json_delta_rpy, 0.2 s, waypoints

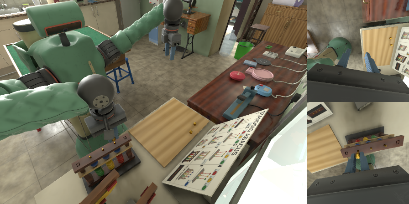R 597 -209 226, 0 0 -100, -32 -95 0, 14. L 527 281 312, 0 0 -100, 86 -51 0, 44. Camera 876 -355 675, -41 58 -70, 81 58 0

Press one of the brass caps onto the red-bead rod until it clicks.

{"right": {"position": {"x": -0.3, "y": 0.0, "z": -9.1}, "grip": 0.00}, "left": {"position": {"x": 0.1, "y": 0.0, "z": 0.0}}}
